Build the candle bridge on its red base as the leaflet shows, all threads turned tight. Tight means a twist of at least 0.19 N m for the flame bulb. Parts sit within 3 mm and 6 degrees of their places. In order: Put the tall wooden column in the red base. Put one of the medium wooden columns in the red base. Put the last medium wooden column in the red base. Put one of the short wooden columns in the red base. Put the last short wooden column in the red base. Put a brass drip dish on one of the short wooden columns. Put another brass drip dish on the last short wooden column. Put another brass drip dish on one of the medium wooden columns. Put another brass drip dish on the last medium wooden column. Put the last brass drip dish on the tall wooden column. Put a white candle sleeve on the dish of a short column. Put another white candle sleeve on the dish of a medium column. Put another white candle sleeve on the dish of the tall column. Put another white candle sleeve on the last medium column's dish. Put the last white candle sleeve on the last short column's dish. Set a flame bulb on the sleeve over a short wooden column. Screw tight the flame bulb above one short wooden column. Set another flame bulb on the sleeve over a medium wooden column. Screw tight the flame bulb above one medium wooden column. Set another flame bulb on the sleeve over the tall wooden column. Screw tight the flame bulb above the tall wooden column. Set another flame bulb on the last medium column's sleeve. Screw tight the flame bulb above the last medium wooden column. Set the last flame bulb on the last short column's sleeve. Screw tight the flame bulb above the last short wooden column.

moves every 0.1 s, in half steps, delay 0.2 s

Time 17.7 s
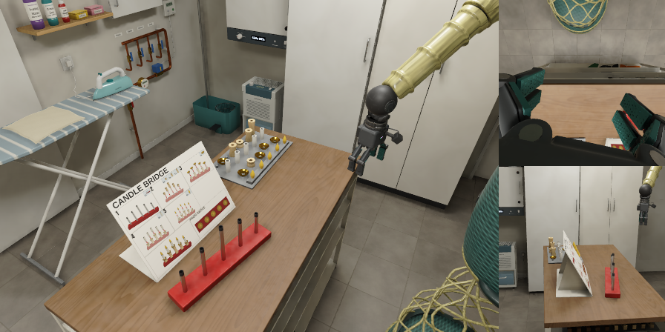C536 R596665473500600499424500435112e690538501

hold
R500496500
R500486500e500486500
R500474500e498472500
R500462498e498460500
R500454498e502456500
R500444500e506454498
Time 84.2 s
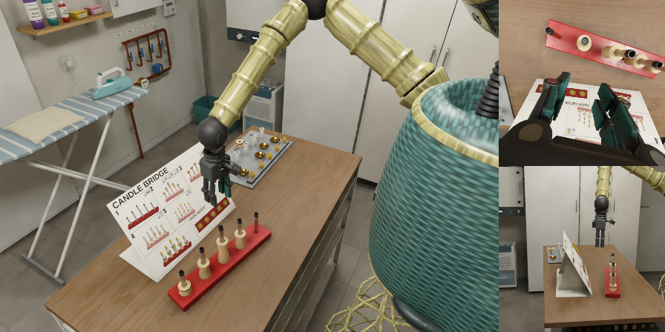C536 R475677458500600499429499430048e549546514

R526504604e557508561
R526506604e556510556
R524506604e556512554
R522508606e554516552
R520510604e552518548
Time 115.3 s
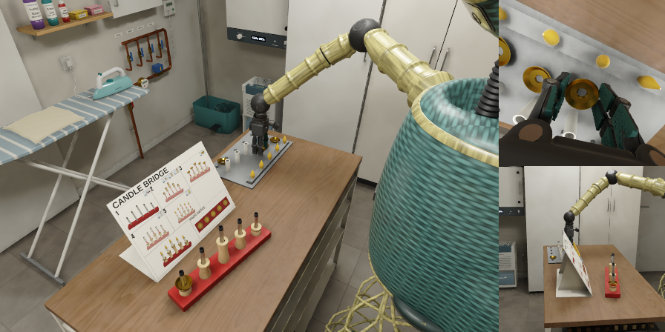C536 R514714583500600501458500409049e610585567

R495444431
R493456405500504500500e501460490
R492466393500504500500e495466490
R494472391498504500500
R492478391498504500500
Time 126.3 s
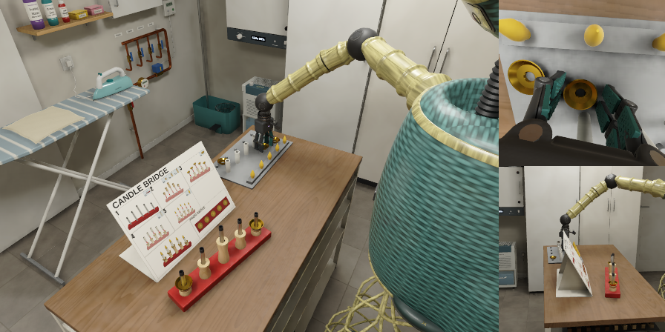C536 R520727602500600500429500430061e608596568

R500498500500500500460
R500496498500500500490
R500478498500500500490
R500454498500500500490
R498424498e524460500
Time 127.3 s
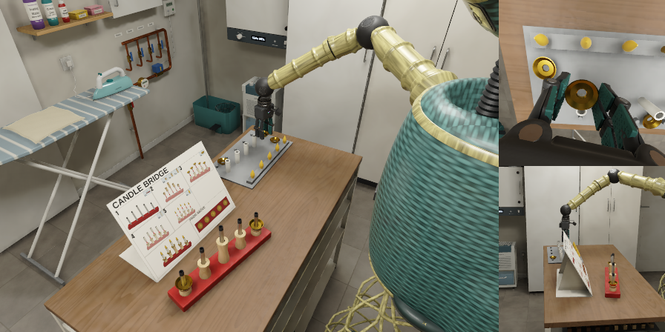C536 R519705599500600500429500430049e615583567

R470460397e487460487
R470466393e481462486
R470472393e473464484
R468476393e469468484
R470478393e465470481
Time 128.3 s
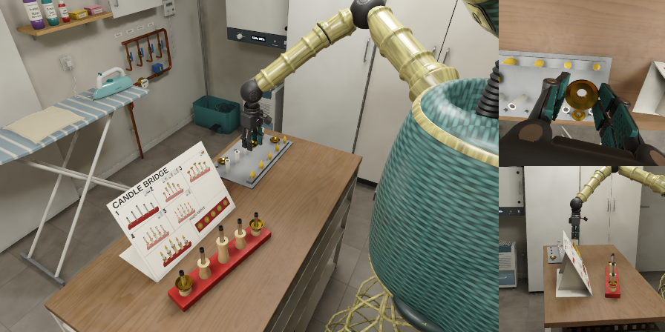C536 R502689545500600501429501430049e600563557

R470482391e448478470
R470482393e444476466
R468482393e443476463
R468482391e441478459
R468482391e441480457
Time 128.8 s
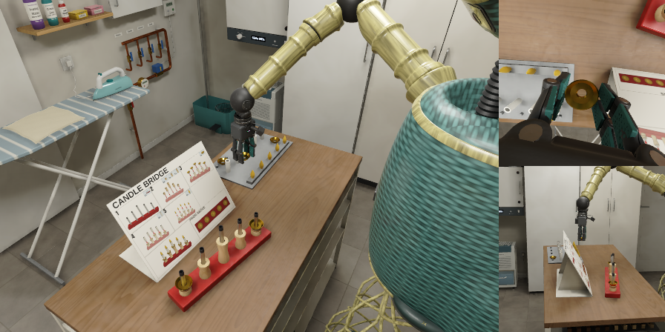C536 R494684516500600501429501430049e585556549

R468484391e439482453
R468486391e440482451
R468486393e440484449
R468486391e440484445
R470486391e440486443
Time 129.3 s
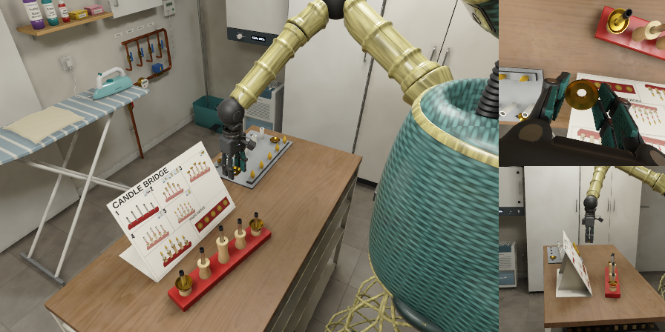C536 R485680487501600501429501430049e568551535

R470488391e442490441
R468490393e443492439
R468492393e443496435
R468490391498500502500e445496434
R470494391e445500432
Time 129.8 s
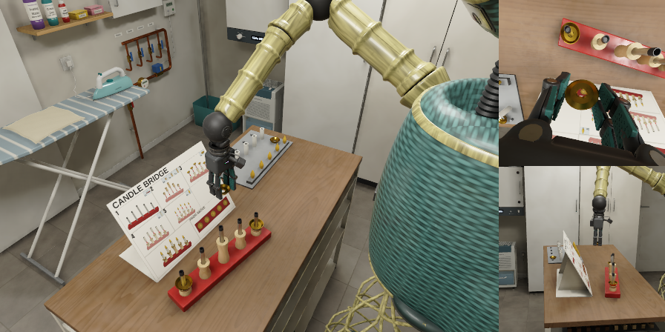C536 R476677458501600501429501430049e551548518

R470496391e445504430
R470502391e446508426
R468508393e448514426
R472520400e448522426
R477530412e451526432
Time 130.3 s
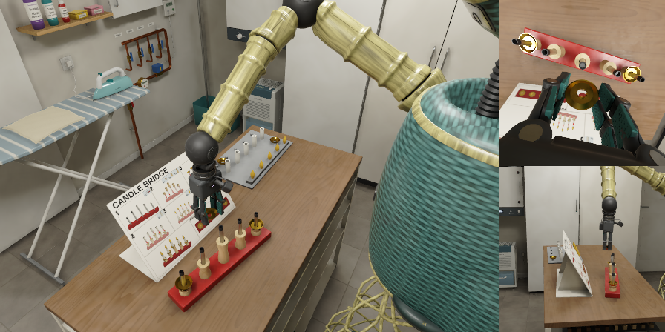C536 R467677429501600500429501430049e535550499

R484536443e464526453
R492536473e478524476
R498524494
hold
hold
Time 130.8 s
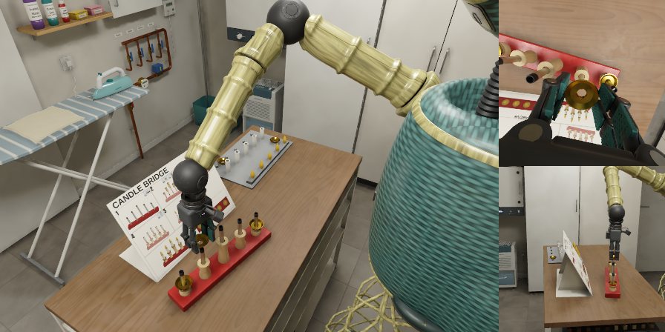C536 R463685415500600500429500430049e527556488

R500498498
R500502498
R500512500
R502524500
R502526500
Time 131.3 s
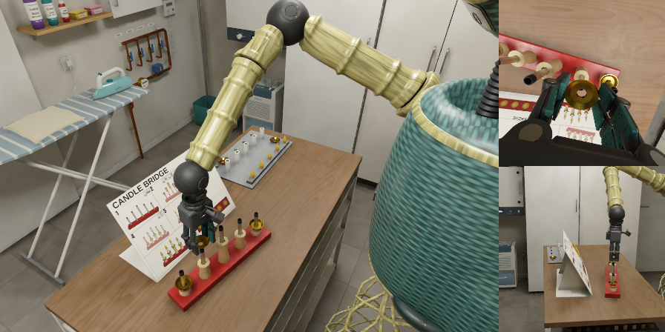C536 R463686415500600500429500430049e526556487

R500522500
R500526500e490522499
R502538500
R502554500
R500564498e479542488
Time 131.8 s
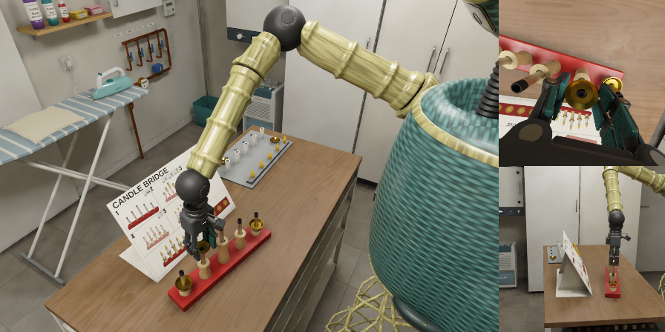C536 R464694416500600500429500430049e524561486

R500554498e483538493
R500538500500500500500e489524493
R500516500
hold
R500500500
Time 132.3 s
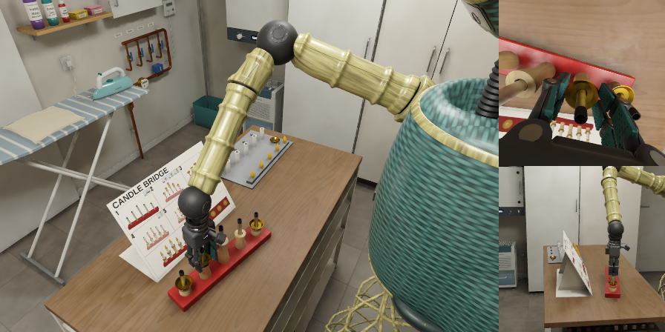C536 R464707415501600500429500430049e520569484

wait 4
R500500502
hold
hold
hold
R500500500500500500513
hold
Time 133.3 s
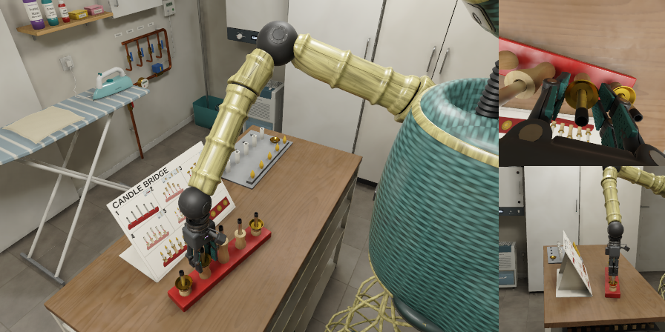C536 R464707416500600500429500430049e520569484

hold
hold
R500488498
R500470498
R500444500
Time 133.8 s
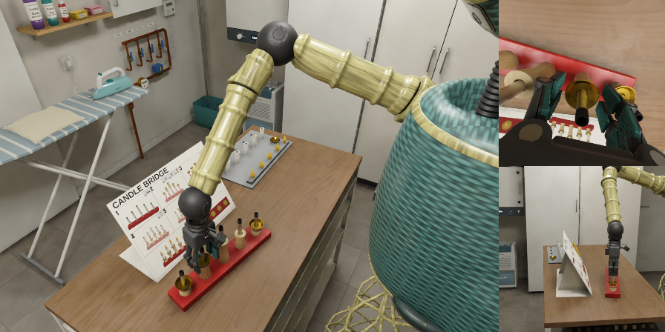C536 R464707416501600500429500430062e520568485

R502418500e525454516
R501404508e532448527
R502406522e538448533
R506418547e543454545
R512438573e549464564
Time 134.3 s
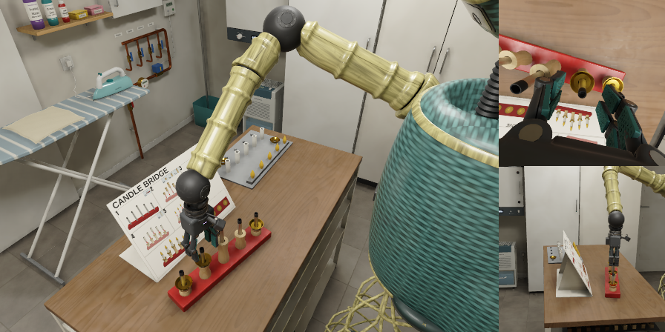C536 R464687417500600500429500430062e528555489

R519456596e554474574
R522474604e554482576
R522482606e554488574
R522488604e555492570
R526494604e555496566
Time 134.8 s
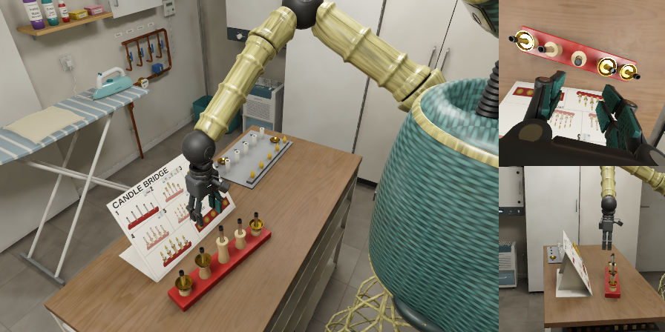C536 R468674439500600499429500429062e543548508

R528498606e557500567
R528500606e557502565
R528502604e557504563
R528504602e558506559
R530506605e560510557
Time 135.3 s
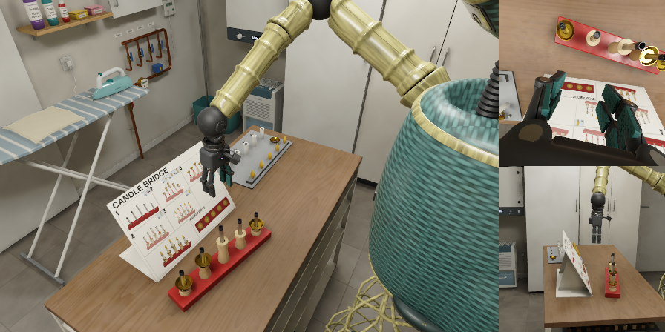C536 R476673468500600499429499429062e559548527

R530506605e560512555
R532508605e562512553
R532510603e560514549
R532512603e561516545
R532512601e559518543
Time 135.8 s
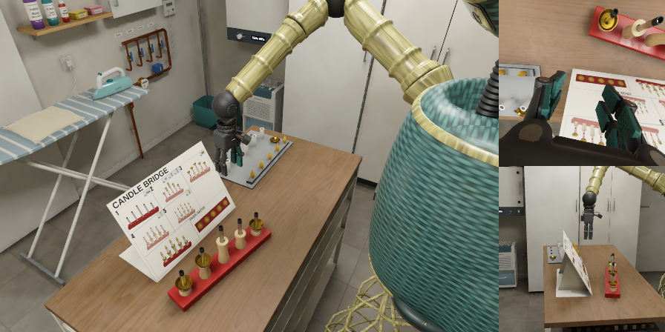C536 R484675496500600499429499429062e576552542

R534514601e559520541
R534514601e559520539
R536516601e557522537
R536516601e556520532
R536516601e554524530
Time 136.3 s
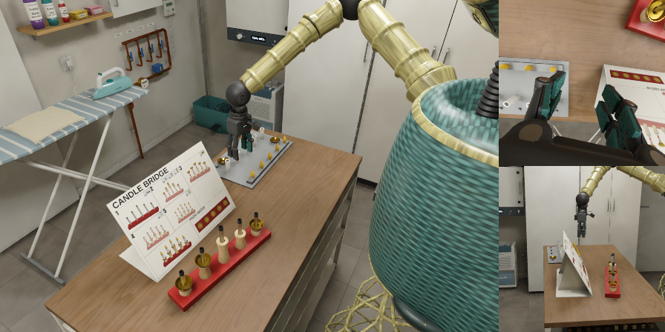C536 R494679524500600499429499429062e593557553

R536516599e556528530
R538518599e552526526
R538520599e548526524
R538520599e546528522
R539522597e545526520
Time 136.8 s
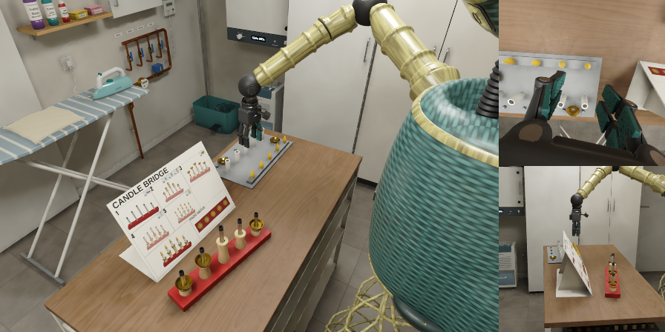C536 R504684551500600499429499429062e608565560

R541522595e543530519
R541522595e539530517
R541524595e533530515
R541524595e529532514
R543526594502502498500e527530512
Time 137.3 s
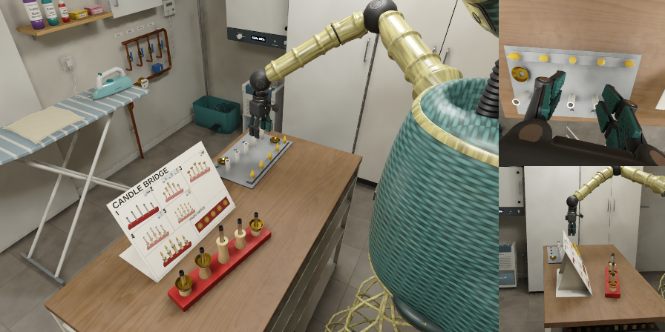C536 R515690578500600499429499429062e619573565

R543530592e523534512
R543532592502500500500
R543534588
R544536584
R535536565e508530507
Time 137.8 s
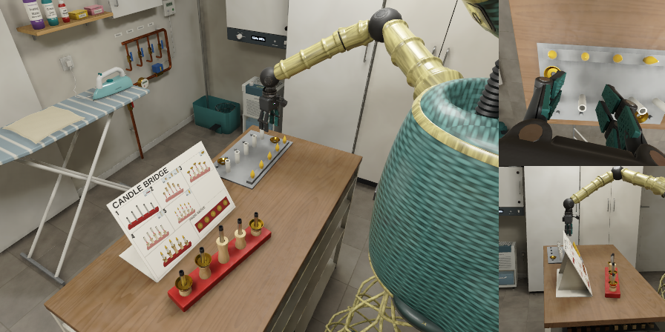C536 R527698603500600499429499430062e626582568

R523532542e502528506
R513522519e500518504
R504508504
hold
hold
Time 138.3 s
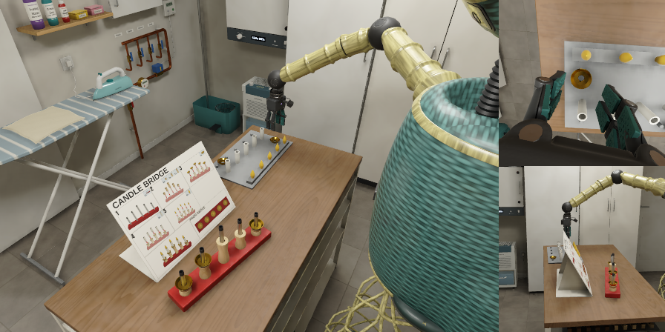C536 R535707616500600499429500430062e627588569

R498498498
hold
hold
hold
hold
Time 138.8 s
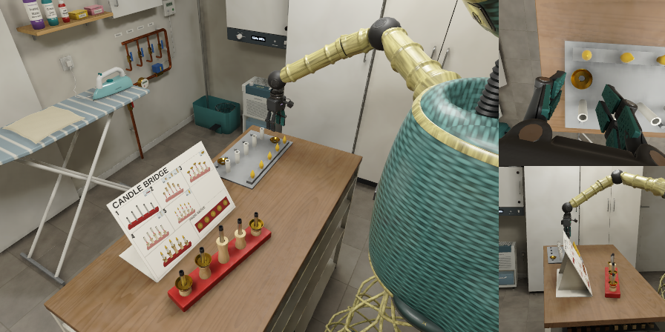C536 R534707616500600500429500430062e627587569

R498512498
R498530498
R498548500
R498558500
R498562498e480536502
R500558498e482536503
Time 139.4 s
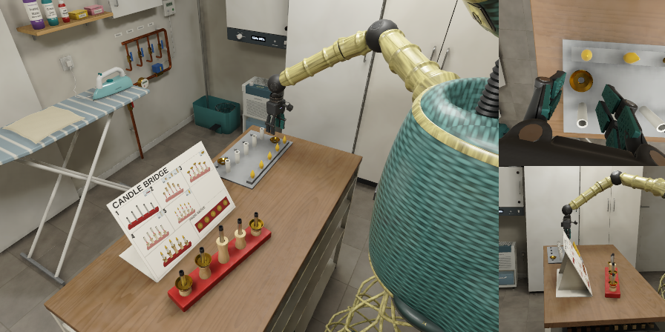C536 R534714616500600500429500430062e622592570

R502546498e486526501
R500532498e490516499
R500516498e496508500
Re500502500
hold
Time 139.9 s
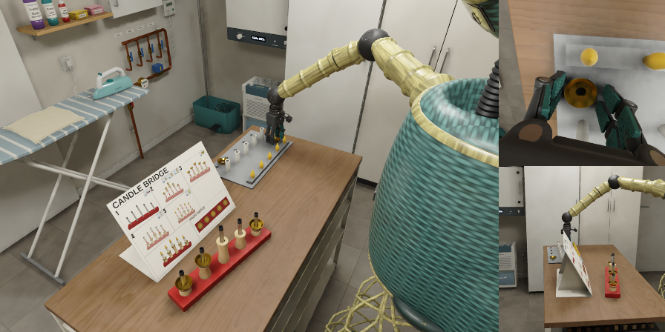C536 R534727616500600500429500430062e619598570

hold
hold
hold
R500498498500500500460
R500498498500500500460
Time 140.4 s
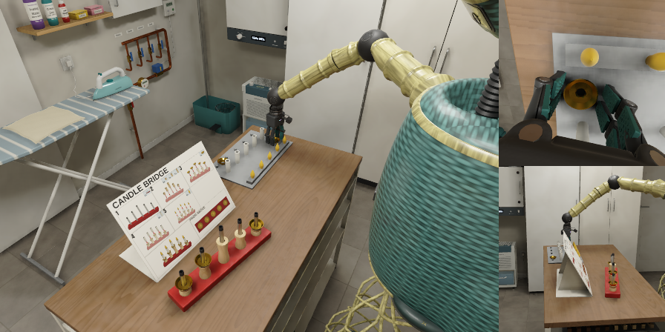C536 R534727616500600500429500430062e619598570

R498498498500500500460
R498500498500500500490
R500488500500500500490
R500470500500500500490
R500444498
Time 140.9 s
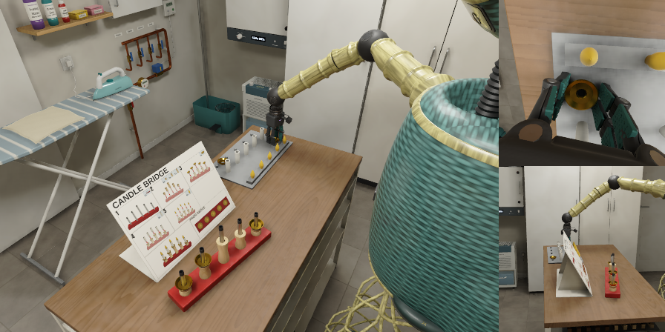C536 R534727616500600500429500430049e619598570

R500418498e530458498
R497410490e530458498
R494420475e524462498
R488440453500500498500e516462495
R482452426e515460493
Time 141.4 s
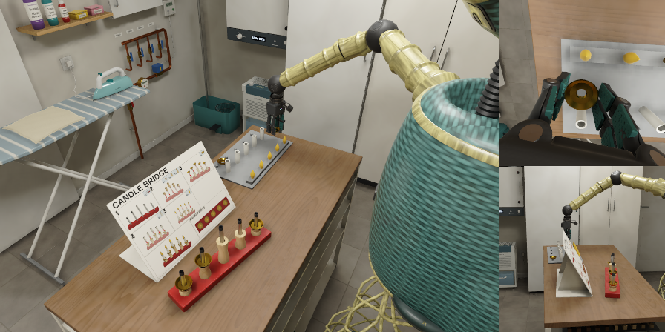C536 R534708614499600500429500430049e626588569

R477460406e507462492
R478466400e501464492
R476472398e495468492
R474478396e489470491
R474482396e483472491
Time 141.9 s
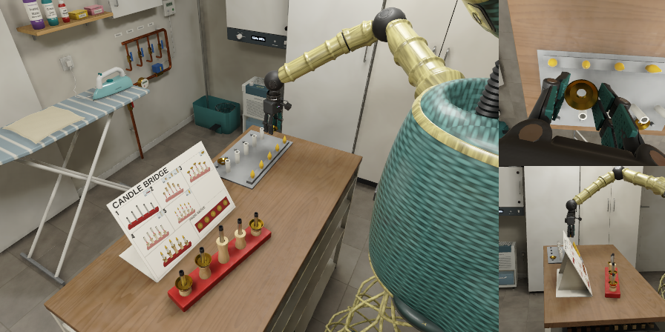C536 R528698591500600501429500430049e628577567

R476482396e479472490
R476482396e475474490
R474482396e469472488
R474484396e463470485
R474484394e461474485
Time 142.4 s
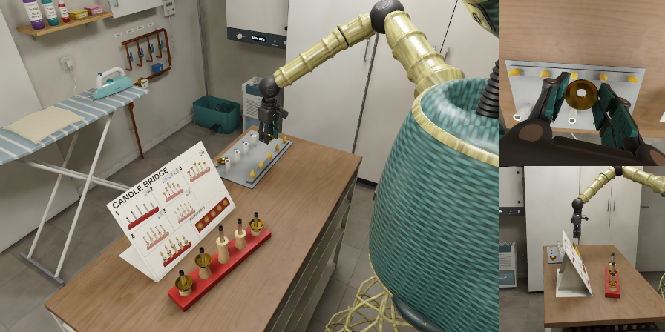C536 R521693563500600501429501430049e621570564

R476486394e459476485
R476486396e455476482
R474486398e448474478
R474486396e446474476
R474486396e444476474
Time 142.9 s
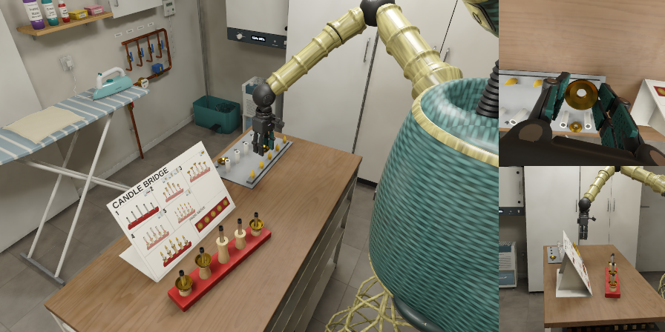C536 R515689538501600500429501430049e611564561

R476486396e442478471
R476488396e438478469
R476490396e435478465
R474490396e435480463
R474490396500500502500e435484461
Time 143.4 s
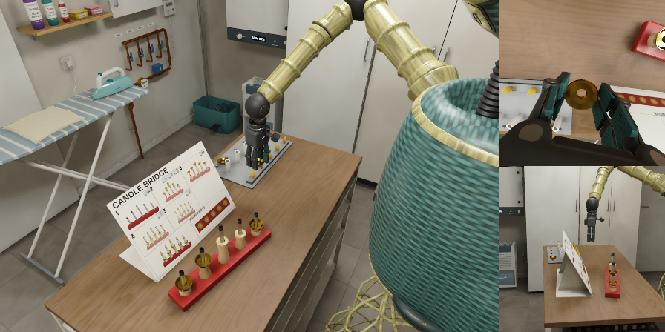C536 R507686507501600500429501430049e591555551

R476488394e435484457
R476490394e433484453
R476492396498500500500e432486449
R476492396e432488447
R476494396e432490443
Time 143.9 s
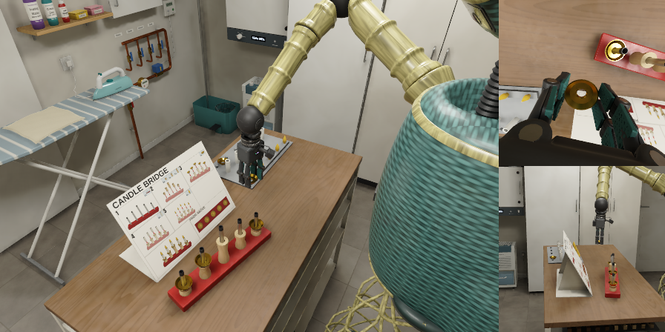C536 R500683479500600501429501430049e572551538

R476494396e434494441
R476498398e436498441
R477502404e439500439
R482510420e448506450
R488516447
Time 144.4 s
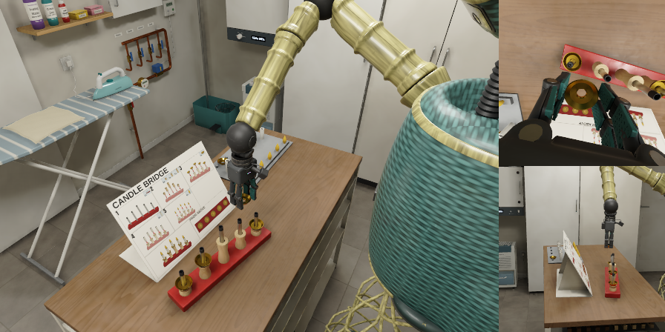C536 R493683452501600501429501430049e553549522

R494516471
hold
hold
R500498500
hold
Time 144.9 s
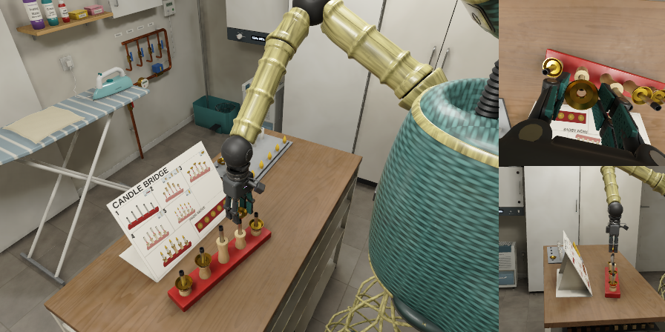C536 R492686444500600500429500430049e548551516

R498508500
R498520500
R500526500
R500522500
R500524500e490518501
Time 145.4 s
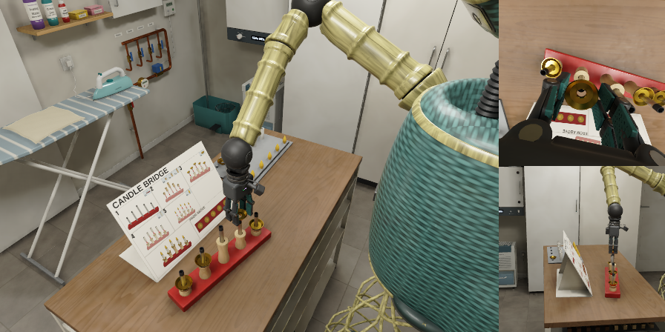C536 R491689444500600500429500430049e546552515

R500532500e484526499
R500546500e478530494
R500560500e473536490
R500560498e473536488
R500546500e481528492
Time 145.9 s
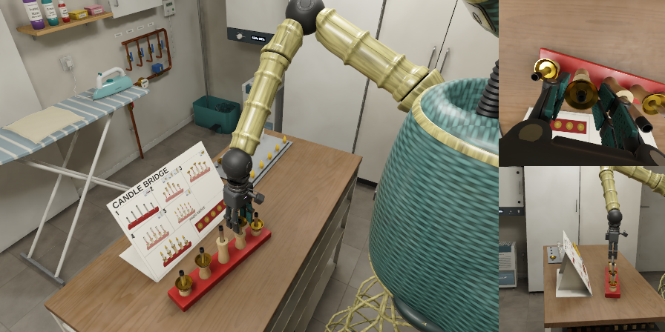C536 R491700444501600500429501430049e541559515

R502526500
R502510500
hold
hold
R500500498500500498513
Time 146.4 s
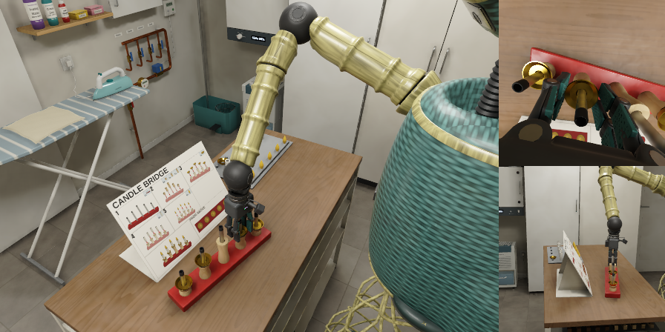C536 R491707444500600500429500430049e538563513

hold
R500500500500500500500
hold
R500496500
R500480500
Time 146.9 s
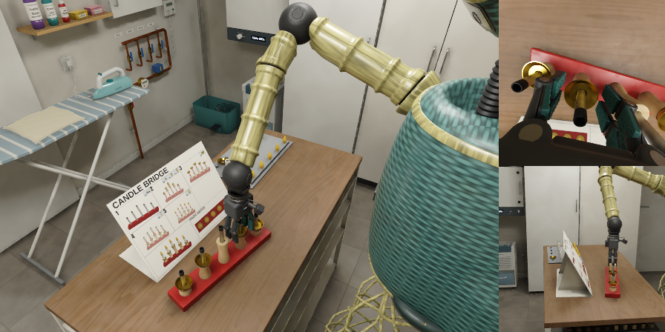C536 R491707444501600500429501430062e538563513

R500460500
R500434500e529462512
R500416500e539454517
R504420506e542454521
R509434519500502500500e542462523
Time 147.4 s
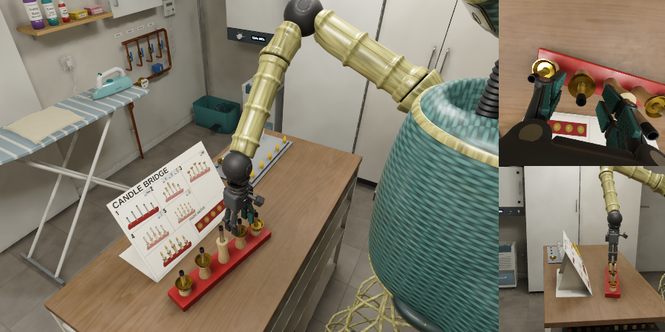C536 R491694444501600500429501430062e544555515

R516456549500506500500e553472540
R524472578500510500500e564482555
R524488598500516500500e567490561
R522498604500520500500e566498557
R514504603500522498500e562502555
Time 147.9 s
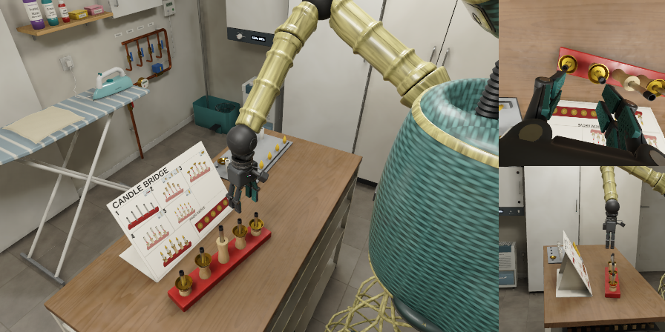C536 R496683460500600500424500435062e559548527

R508506603500524498500e556508549
R504510605502524500500e553510546
R502514604502522500500e549514542
R496514604500522500500e543516537
R492514604500524500500e539520535
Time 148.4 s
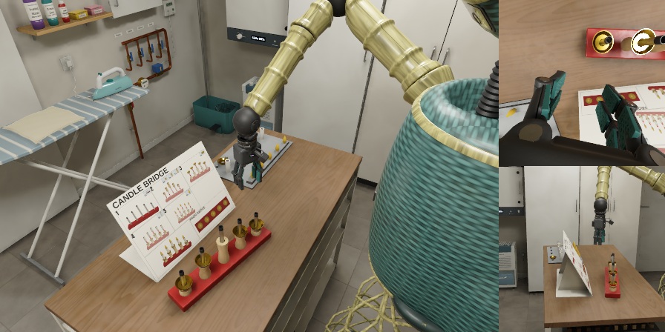C536 R499685488500600500412500453062e575551540

R488514603502524500500e534522531
R486516603502522500500e528524528
R482516603502522500500e520526524
R476518600502522500500e515526519
R472520598502522500500e509530517
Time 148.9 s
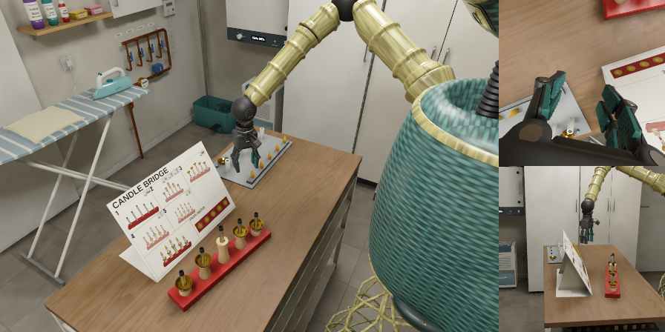C536 R496689516500600499404500473062e584557549

R468518596502522500500e503530514
R466518596502524500500e495532512
R463520593502524502500e489534509
R457520593502522502500e483538507
R455522591502522500500e476544504
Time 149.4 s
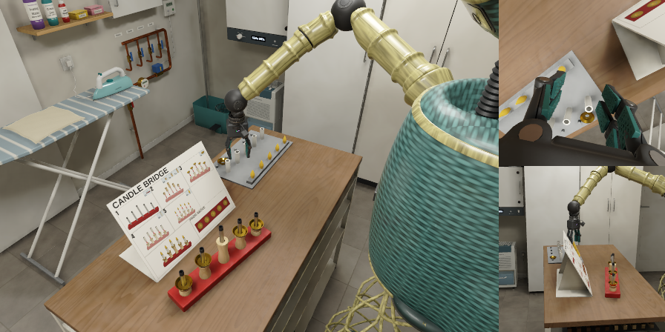C536 R488694543500600500400500495062e584567553

R451524588502522500500
R447526582502522502500
R444528576502518502500
R447530564502512500500e457560491
R458530545502506500500e465552491
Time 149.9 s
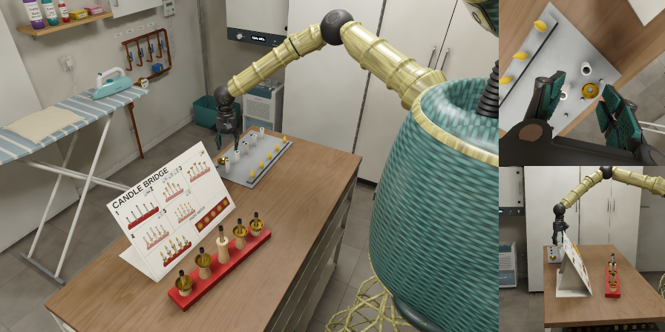C536 R475701567501600499401501514062e575580552

R474528522
R487514507502500502500
hold
hold
hold
